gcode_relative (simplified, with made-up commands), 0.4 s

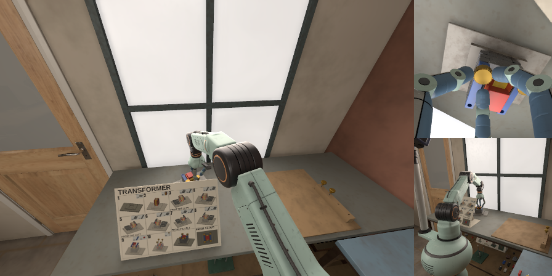R 628 180 118, 0 0 -100, -19 98 0, 27, tips 0 -22 146, 18 11 147, -18 10 147. Base. Camera 57 198 734, 84 -11 -53, -13 -99 0

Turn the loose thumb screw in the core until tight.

G91 G1 X0.0 Y0.0 Z0.0 A0.3 B0.2 C47.0 S15.2
M100 (thumb) 0.0 3.2 -0.6
M100 (index) -4.1 -2.4 -2.2
M100 (middle) 4.4 -2.8 -1.2
